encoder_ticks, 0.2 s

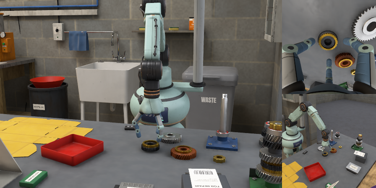R joints -9 38 96 -2 40 -93, 512 83 63, 0 0 -100, -22 98 0, 83, tips 0 -49 146, 43 25 146, -42 25 146. Torso joints 287. Base. Camera 1669 333 487, -95 -24 -22, -24 97 -1
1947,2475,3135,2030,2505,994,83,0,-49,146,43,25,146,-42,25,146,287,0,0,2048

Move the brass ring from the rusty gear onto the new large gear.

1910,2469,3100,2025,2547,1001,75,0,-44,146,39,22,146,-39,22,146,287,0,0,2048
